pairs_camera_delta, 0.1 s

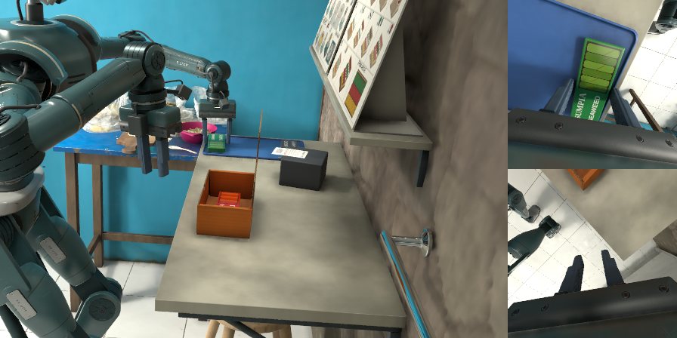R -189 -1 1169, 4 94 34, 86 14 -49, 30. L -114 -92 1886, -4 94 35, -100 -2 -7, 60. Base. Camera 603, 7 -93 -35

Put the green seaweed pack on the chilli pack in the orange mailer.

R: position x=+0 y=+0 z=+0 | L: position x=+0 y=+0 z=+0 grip=-3 | base forward=+0 left=+0 turn_left=+0.0
